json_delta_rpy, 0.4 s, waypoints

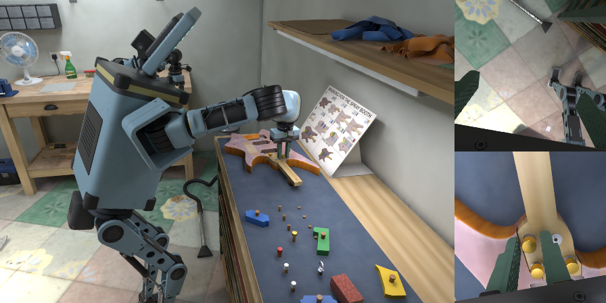R 565 -232 73, 0 0 -100, -97 23 0, 24. L 374 415 189, 1 0 -100, -2 -100 0, 110. Base. Camera -233 -1136 711, 45 77 -46, 86 -51 -2

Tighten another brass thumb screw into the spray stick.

{"right": {"position": {"x": 0.5, "y": -0.8, "z": 2.2}, "rotation": {"roll": -0.3, "pitch": 0.1, "yaw": 53.8}, "grip": 0.26}, "left": {"position": {"x": -0.2, "y": -0.4, "z": 2.5}, "rotation": {"roll": 0.0, "pitch": -0.2, "yaw": 0.0}}, "base": {"forward": 0.1, "left": 0.0, "turn_left": 0.0}}
